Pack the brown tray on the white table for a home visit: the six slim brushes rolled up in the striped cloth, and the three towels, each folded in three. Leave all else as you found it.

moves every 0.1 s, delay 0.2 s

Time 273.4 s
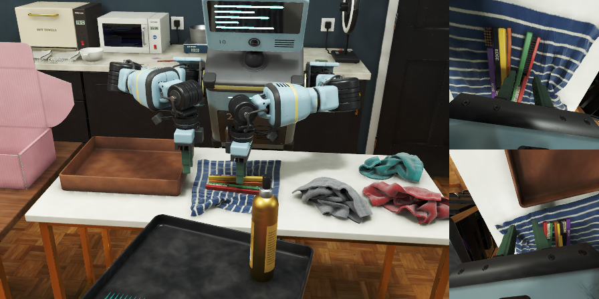C525 R478648530500600500510500599031e426597587 L516660540500600501479501402034e590601561

L504512499
L501511500
L500510500
L500508500
L500506500
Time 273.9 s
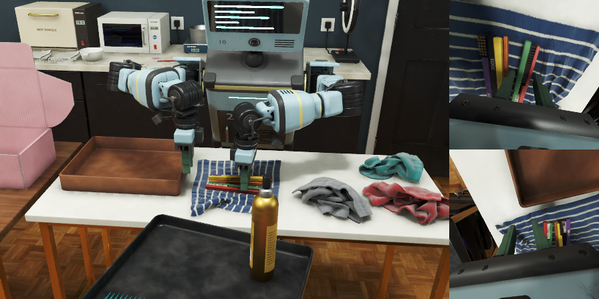C525 R478648530500600500510500599031e426597587 L518665539500600501479501402037e593604560

L500504500
hold
hold
L500500500
hold
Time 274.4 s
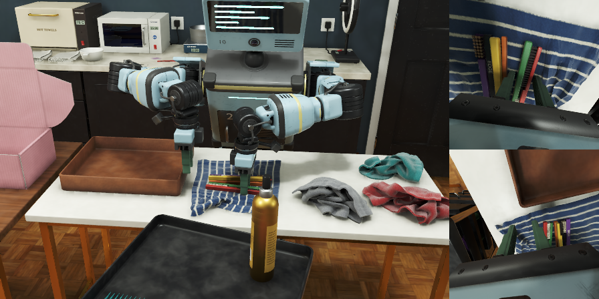C525 R478648530500600500510500599031e426597587 L518668539500600501479501402037e593606560

L500500500500500500497
hold
L500500500500500500497
hold
L500500500500500500497
hold
L500500500500500500497
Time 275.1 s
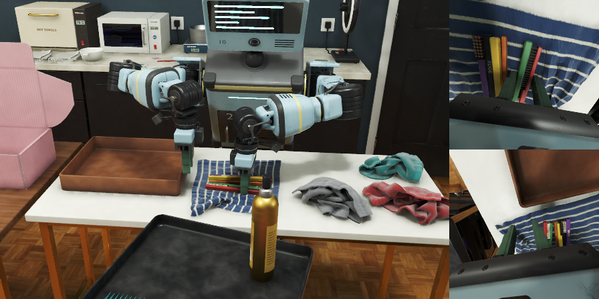C525 R478648530500600500510500599031e426597587 L518668539500600501479501402031e593606560

hold
hold
L500500500500500500497
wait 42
L500498500
L500495500
L500491500
L500488500
L500485501e499490502
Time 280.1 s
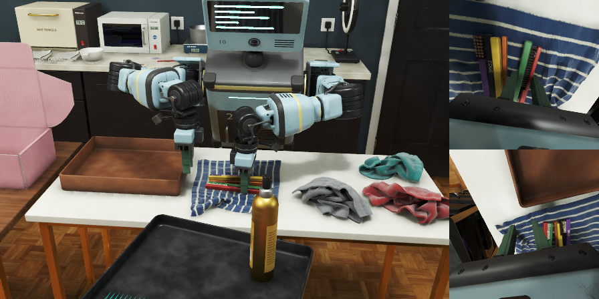C525 R478648530500600500510500599031e426597587 L518667539500600501479501402027e593605560

L500485503500499500500e501487503
L501487507500498500500e503491502
L502491511500498500500e504495501
L502494516500497500500e507493502
L502498521500495500500
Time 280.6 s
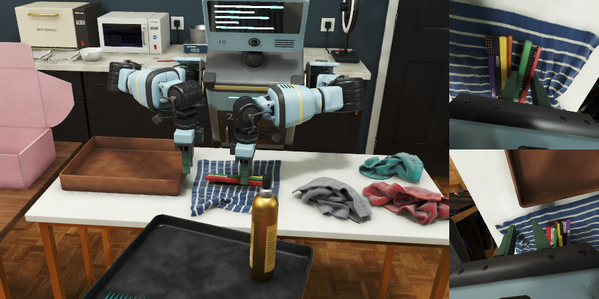C525 R478648530500600500510500599031e426597587 L519660540500600501481501402027e593601561

L502500522500495500500
L503501521500495500500
L503502518500496500500
L502503515500497500500
L501505510501498500500
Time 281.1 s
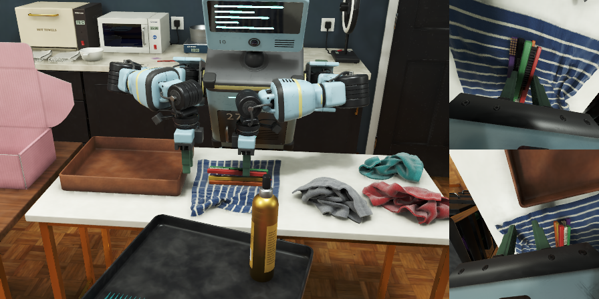C525 R478648530500600500510500599031e426597587 L520659551500600500489500401027e597598562

L500506506
L500505502500499500500
L500503501
L500502500500500500500
hold
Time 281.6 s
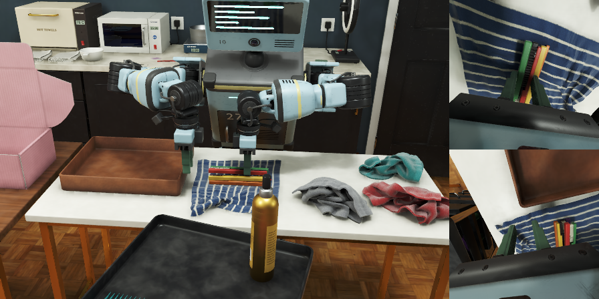C525 R478648530500600500510500599031e426597587 L521662556500600500492500400027e598599562

hold
hold
hold
hold
hold
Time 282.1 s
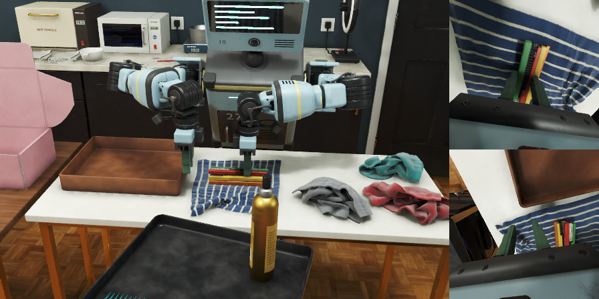C525 R478648530500600500510500599031e426597587 L521662556500600500492500400027e598599562

hold
hold
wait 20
L500500500500500500506
hold
hold
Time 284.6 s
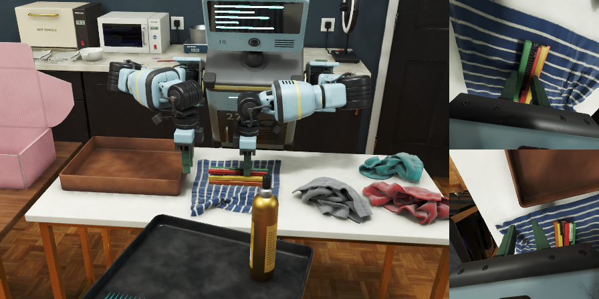C525 R478648530500600500510500599031e426597587 L521662556500600500492500400027e598599562

hold
hold
hold
L500498500
L500496500
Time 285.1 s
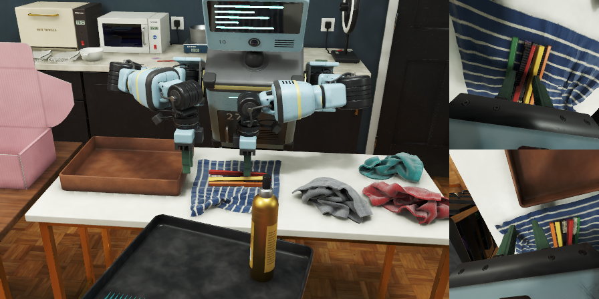C525 R478648530500600500510500599031e426597587 L521662556500600500492500400033e598599562

L500492500
L500489500
R501501499 L501488497e501493502
R502501497 L502488493e501493502
R503502494500499500500 L505490487e503494502
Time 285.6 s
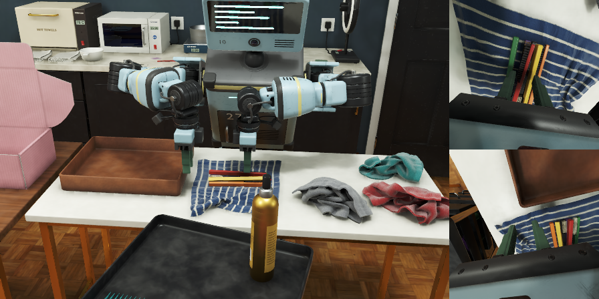C525 R478648530500600500510500599031e426597587 L521658555500600500492500400033e598598562

R503504492 L507493481500499500500
R504505490500498500500 L509497475
R506505487500498500500 L510499471500499500497
R507506486500498500500 L511500469500499500497
R507506487500498500500 L511500469500499500500
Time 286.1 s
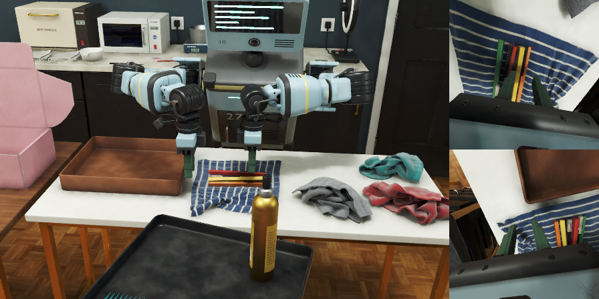C525 R480649526500600500508500600031e429598585 L524654546500600500493500400033e599596563

R506506487500498500500 L511500468
R506506486500498500500 L510500468500499500500e496502499
R506506486499498500500 L510500469
R507506487499498500500 L510500470499499500500
R506504489500498500500 L510500473
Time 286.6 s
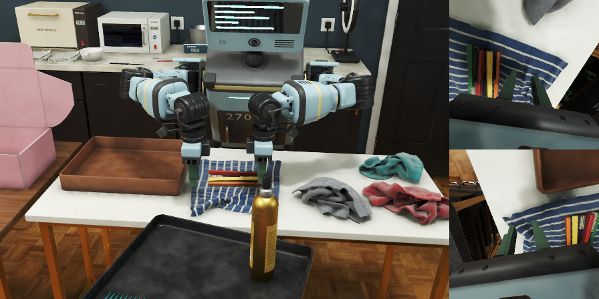C525 R483653518500600500504500600031e436601580 L529654528500600501495501400030e599599562

R505504491 L508500478
R503503493 L505500484500499500500
R502502495 L503500490
R501501498499499500500 L502500495
hold
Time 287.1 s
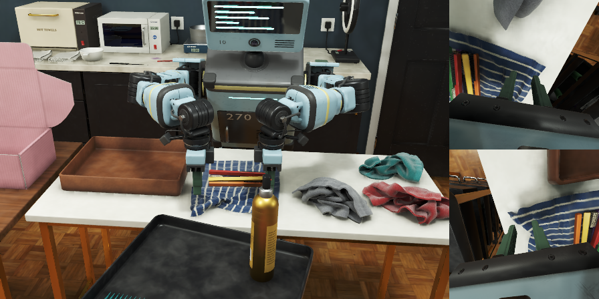C525 R486655513500600500502500600031e442603577 L533654516500600501497501400030e597602561

R499500500500500500500
hold
hold
R500503500 L499503499
R500506500500501500500 L499506497500501500500
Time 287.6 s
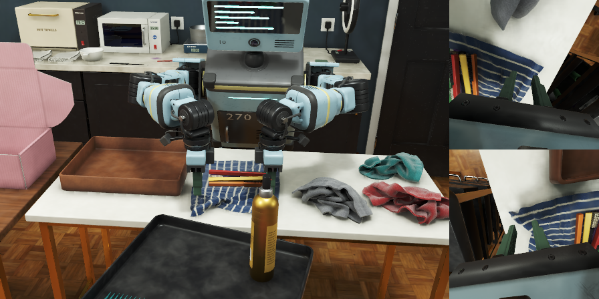C525 R486655513500600500501500600031e443603577 L534654516500600501497501400030e596602561

R499511499500503500500 L498512495500502500500
R499514498500504500500e500504499 L498516494500503500500
R498518498500504500500e500504499 L498520492500503500500
R498519499500504500500 L497521492500503500500
R499518499500503500500 L497519494500503500500
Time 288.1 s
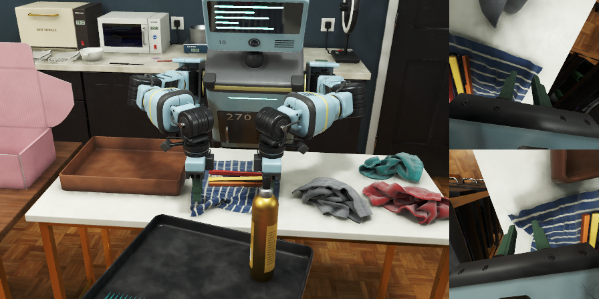C525 R485660512500600500506500600031e443605577 L533660513500600501493501400030e595605560

R499517499500502500500 L498516495
R500513499 L500511497499501500500
R500510500 L500508499
R500506500 L500505500
R500504500500500500497 L500503500e498498499
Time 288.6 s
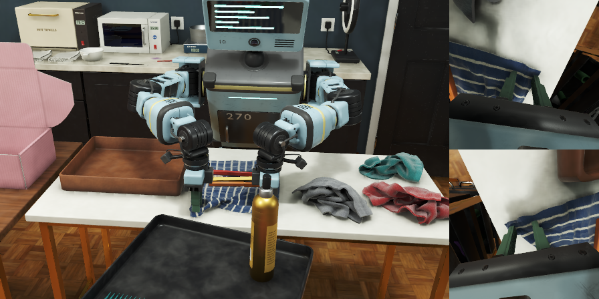C525 R485669512500600500510500600031e442609576 L532668511500600500490500401030e592610560

R500502500500500500496 L500502500500500500497
hold
hold
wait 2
R500501500500500500496 L500502500500500499496
hold
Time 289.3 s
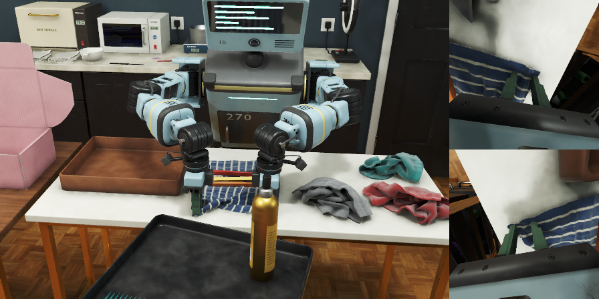C525 R485670512500600500510500600027e442610576 L532669511499600500490500401027e592610560

R500501500500500500497 L500502500500500500497
hold
hold
hold
R500501499500500500496 L500502500501500500496
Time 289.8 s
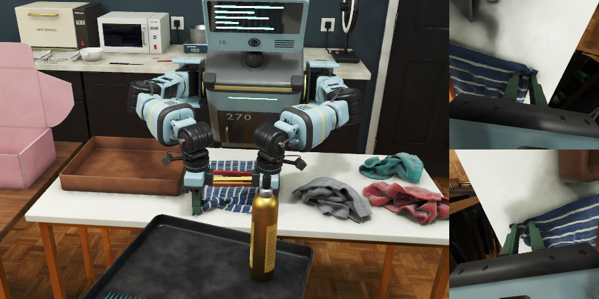C525 R485670512500600499510501600020e442610576 L532669511500600500490500401020e592610560

hold
R500501500500500500497 L500502500500500500497
hold
hold
hold
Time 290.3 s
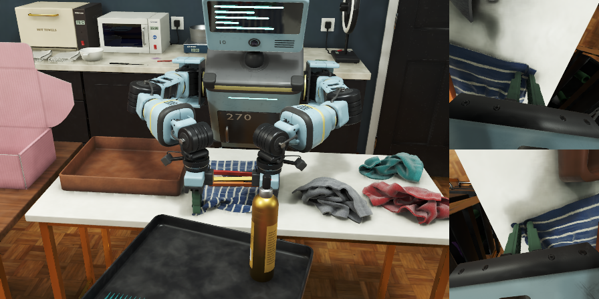C525 R485670512500600499510501600013e442610576 L532669511499600500490500401014e592610560

R500501499500500500496 L500502500500500499496
hold
R500501500501500500497 L500502500501500500497
hold
R500502500500500500497
hold
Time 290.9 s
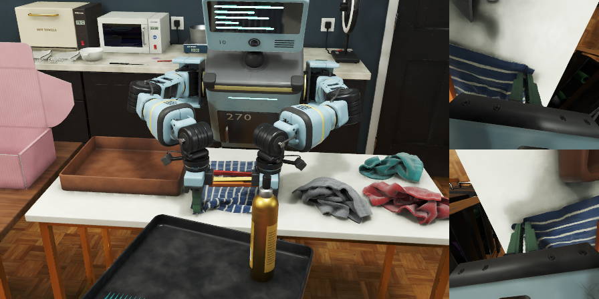C525 R485670512500600500510500600004e442610576 L532669510500600500490500401006e591610560

L500502501500500500497
hold
hold
R500502499500500500505
hold
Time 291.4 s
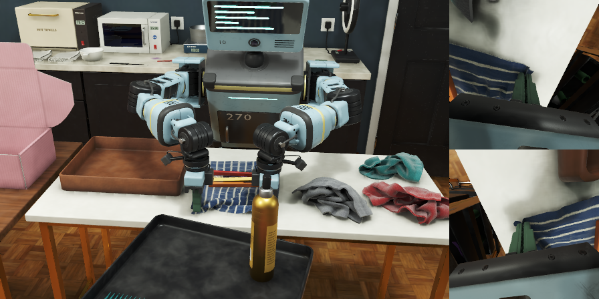C525 R485670512500600500510500600002e442610576 L532669511500600500490500401002e592610560

hold
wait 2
R499499501 L501499501
R499495503 L501496502
R498489505 L501489504
R498484507 L502482506
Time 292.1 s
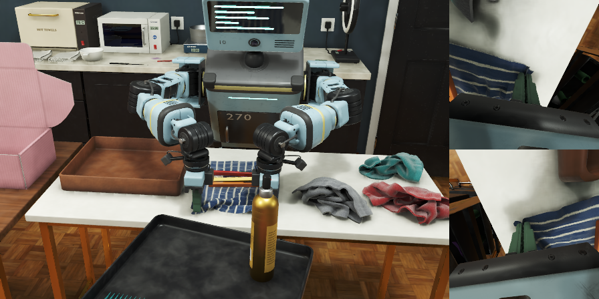C525 R485670512500600500510500600002e442610576 L532669511500600500490500401002e592610560

R497480509e492486505 L503478507
R496478511 L503477509
R495476511 L503475510
R494477512 L504475511e509483504
R495478514 L504476512499500500500
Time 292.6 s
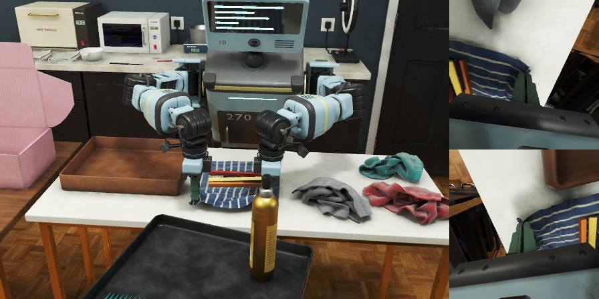C525 R483661516500600499510501600002e438604579 L533660514500600500490500401002e595605560

R495479515499500500500 L504478514
R496482516498500500500 L505481516498500500500
R497482517497500500500 L505481517497500500500
R498484519496500500500 L505482518496500500500
R499485520496500501500 L505484519496500500500
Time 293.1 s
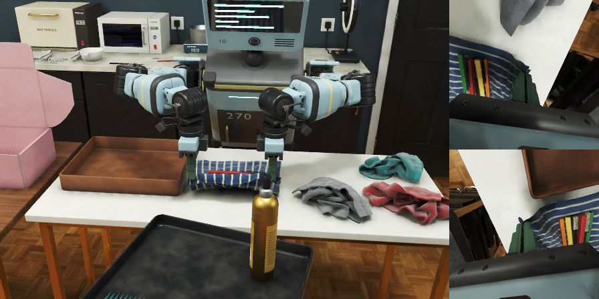C525 R481649523500600498510502599002e431598584 L535647521500600498490498401002e602597562

R499487521496500501500 L505486521496500501500e515487507
R500489521496501501500e487490513 L506488521497500501500e516487508
R501491519497501500500e490491511 L505490520497500500500
R502493516497500500500e492493509 L504492517497500500500
R501496512 L503496512498500500500
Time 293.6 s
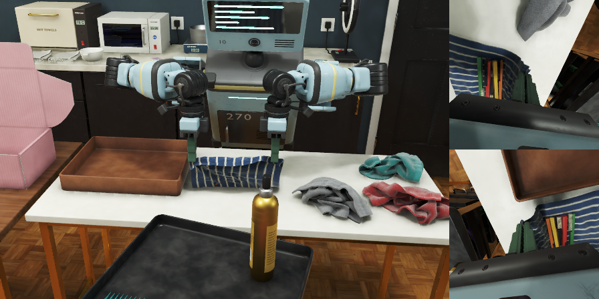C525 R481642534499599489510511599002e423594590 L538639532499600491490490401002e611590566

R500497507499500501500 L502497507499500500500
R499499503 L502499503
R499500501
hold
hold
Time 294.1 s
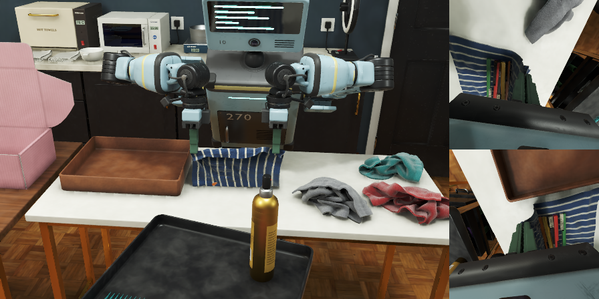C525 R482639540499599486510514599002e420591593 L540637538498599487489487401002e614588568

hold
hold
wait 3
R500501502499500500500 L500500502499500500500
R500501505 L501501505
R501501511498500501500 L502501510498500500500
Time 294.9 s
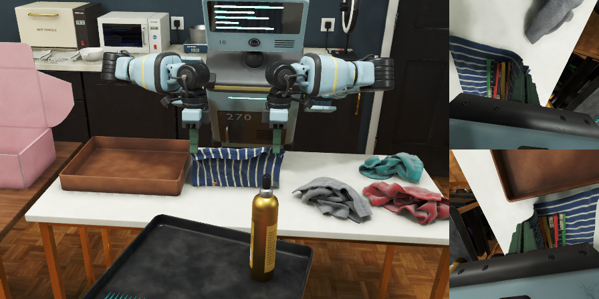C525 R482639540499599486510514599002e420591593 L540637538498599487490487401002e614588568

R502501516498500501500 L502501515497500500500
R502502520497500500500 L503502519497500500500
R502503522496500500500 L503504522496500500500
R503505523496500501500 L503506522496500500500e508495505
R503508523496500501500 L503508522496500500500
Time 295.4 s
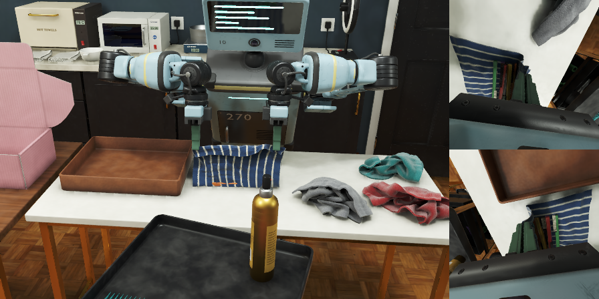C525 R483640548499598481510519598002e417591596 L541638545498598482490482402002e618587569

R502510522496500501500 L503511521496500500500e505504500
R502512521496500500500 L503513521496500500500e505511497
R502513519497500500500e494511501 L502514519496500500500e504509497
R502514518497500501500e495511499 L502515517496500500500
R501515515497500501500e497508499 L502516515497500500500
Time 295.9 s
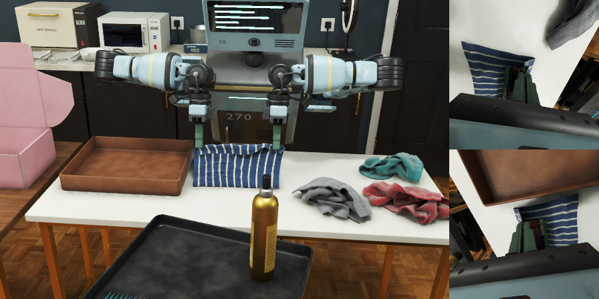C525 R484645560498596473509527596002e413591600 L543643557497597474490474404002e621588570

R501517514497500500500e497507500 L502518513497500500500
R501518512497500500500e498505500 L501519511497500500500
R501518510e500506498 L500519509498500500500
R500517508498500500500 L500518507498500500500
R500516506498500500500 L500517505498500500500
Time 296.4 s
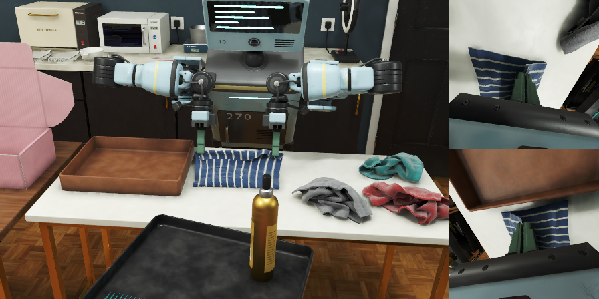C525 R485653568497595468509533594002e411596599 L543652564497595468490468406002e621591569

R500516504498500501500 L500517503498500500500
R500516502498500501500 L500516501
R500515501 L500515500499500500500
R500515500499500500500 L500515499498500500500
R500513500499500500500 L500513498
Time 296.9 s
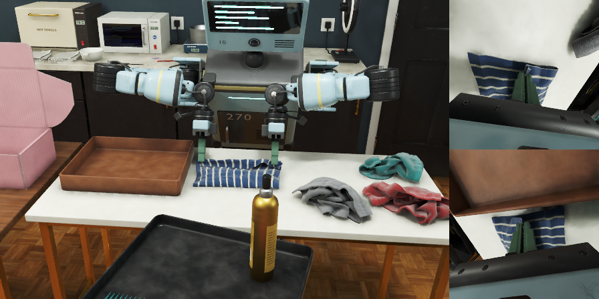C525 R485662570496593464509536593002e411600598 L543661566496594465490465407002e619595567

R500510500 L500511498
R500508500499500500500 L500507499499500500500
R500505500 L499504500
L500502500
hold
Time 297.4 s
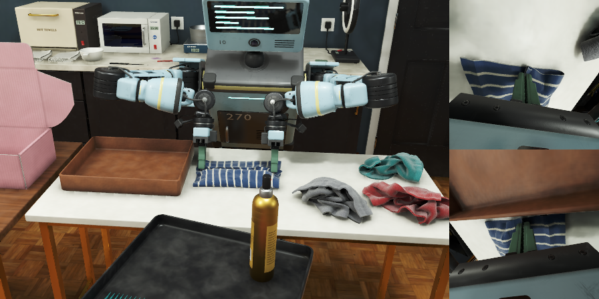C525 R485668570496593463509537592002e411604596 L543667566496593463490463408002e618599565

hold
R499500500
hold
hold
R500500500500500500510 L500500500500500500506
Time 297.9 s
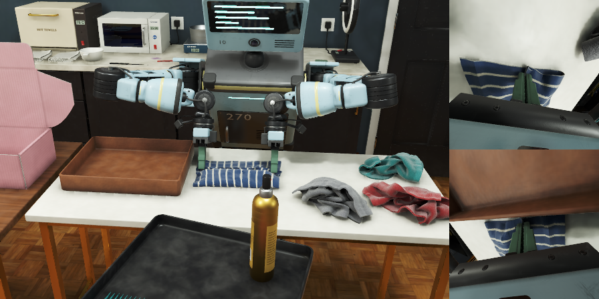C525 R485668570496593463509537592002e411605596 L543668566496593463490463408002e618599565

R500500501500500500505 L500500501
R500500501500500500506 L500500501500500500508
R501500502 L500500502
R501499502 L500499502500500500505
hold
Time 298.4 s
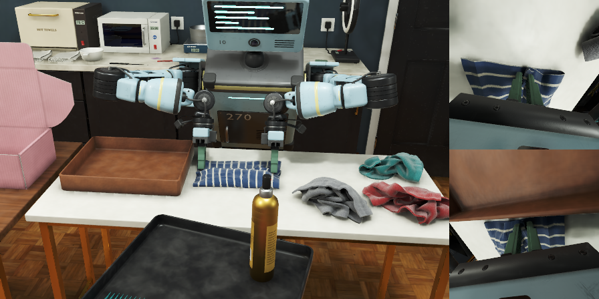C525 R485668570497593463509537592012e411605596 L543668566496593463490463408010e618599565

R500499501500500500504 L500499501
R500499502 L500499502
R500497501 L500497502
R500494501501500500500 L501494501501500500500
R500491501502500500503 L501491501503500500504
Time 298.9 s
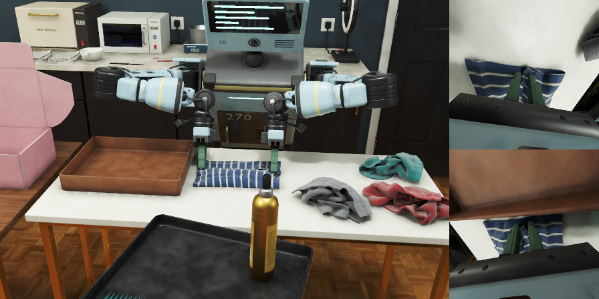C525 R486668571497593463509537592016e411605596 L543667567496593463490463408015e618599565

R501488501504500500500e501489502 L500488502504500500500e503491504
R502485500505500500510 L499485501504500500514
R503483497505500499500 L498483499505500500500
R504483495506500499518 L497483496507500499518
R505483491508500500500 L495482492508500499500
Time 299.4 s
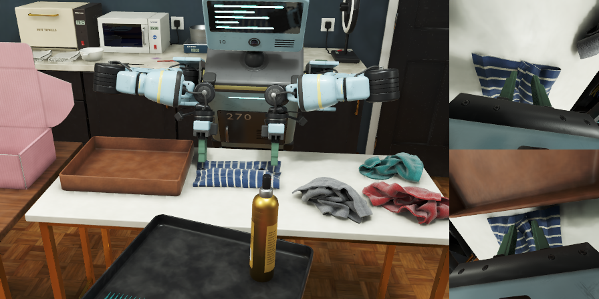C525 R486661572497595468509532594029e411600597 L543661567496595469490468406029e619596567

R506483490509500500517 L494482490509500499518
R507484490508500499500 L494484490508500499500
R506486491506500499505 L494487492506500499505
R505490494504500499500 L496491494504500500500
R503494496503500500500 L497495496503500500500
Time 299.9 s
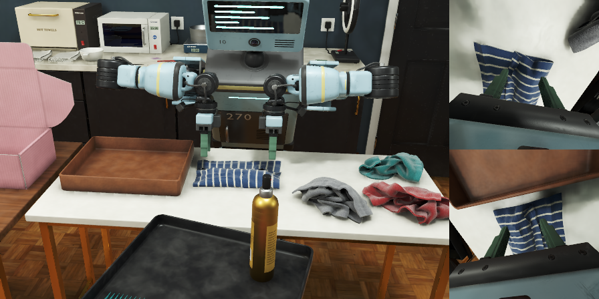C525 R489652567498598482509518598065e415597595 L540652563498599483490483402066e619594567

L499497498
R500499499
L500500500
hold
hold
hold
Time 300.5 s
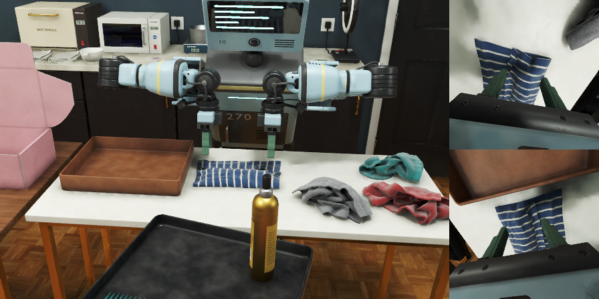C525 R490650565498599486510514599066e417596594 L539649562499599486490486401066e617593567

R502502499499500500505 L498501500500500500504
R504503498499500500515 L495503499499499500515
R507506496498499500500 L492506498498499500500
R510508495497499500512 L489508498497499500512e489499497
R512509494497498500500 L487509498496498500500e486498497
R512509494497498500511e510499493 L486509497496498501511e485499497
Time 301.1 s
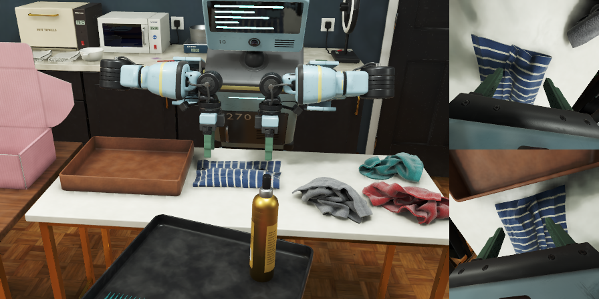C525 R492652564498599483509517598087e418596593 L537651561499599484491484402088e615594566

R512510494496498500500 L486509497496498501500
R512509494496498500506 L487510498496498500506
R510511495497499500500 L489511498
R507512496498499500500 L492512498498499500500
R504514497 L496513499
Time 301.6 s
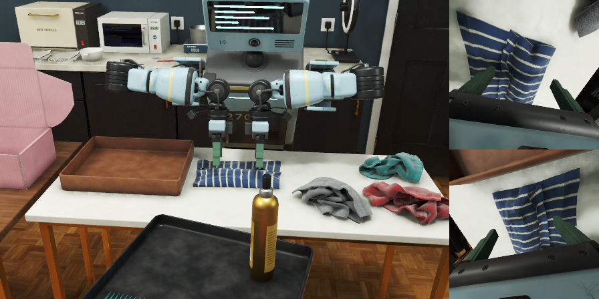C525 R499657561499597477505523597110e423597588 L529656560499597478494478403110e607593564

R501514498 L499514500
R500513498 L500513498
R500511498 L500511497
R500507497 L500507495
R500503495 L500504493
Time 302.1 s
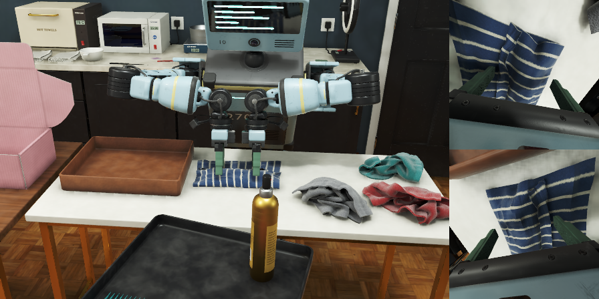C525 R500664560499597476505524597110e425601586 L528663559499597476495476403110e604597563

R500501494 L500502492501500500500
R500502495502500500500 L500501493502500500500
R500503497504500500500 L500502495504500500500
R500504497506500500500 L500504497507500500500
R500505498509500499500 L500505497509500500500
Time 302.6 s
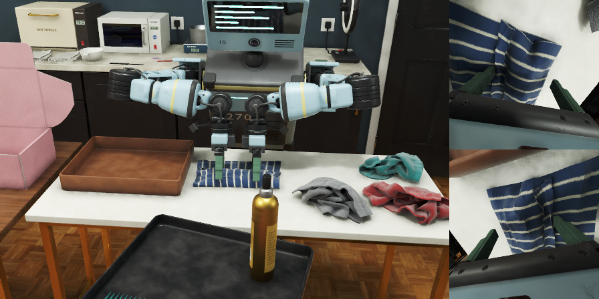C525 R500666557499598478505522597110e426603585 L528665556499598479495478402110e604599562

R500505499510500499500e502503498 L500506498509500500500e501505499
R499505499509500500500 L500505499509500500500
R500504499508500500500 L500505500509500500500
R500504499507500500500 L500504500507500500500
R500503499505500500500 L500503500504500499500
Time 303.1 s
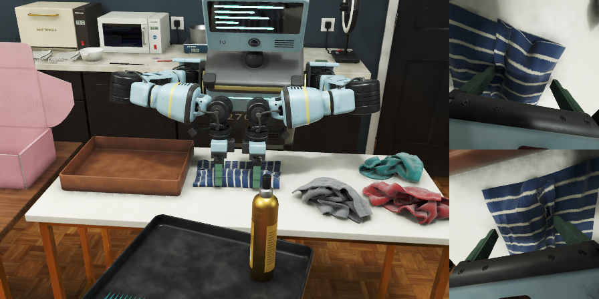C525 R500668556500600494505506600110e427604584 L528668555499600495495495400110e605603561

hold
L500500500501500500500
hold
R500500500
R500500500500500500497 L500500500500500500497
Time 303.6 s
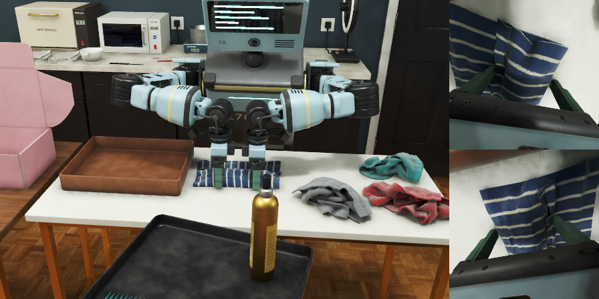C525 R500669556500600500505500600110e428606583 L528669555500600501495501400110e604605561

R500500500500500500496
L500500500500500500497
hold
R500500500500500500497 L500500500500500500497
L500500499
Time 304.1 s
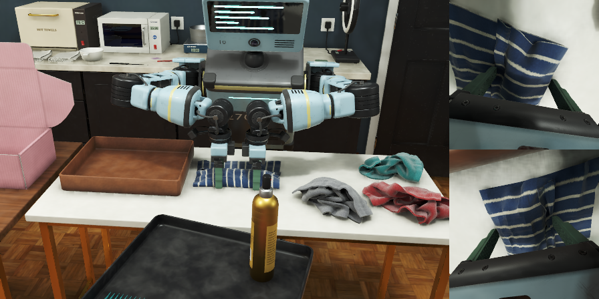C525 R500669556500600500505500600106e428606583 L528669555500600501495501400104e604605561

R500500499500500500497 L500500499500500500497
L500500499
R500500499500500500497 L500500499500500500497
R500500498 L500500499
R500500498500500500497 L499500498500500500497
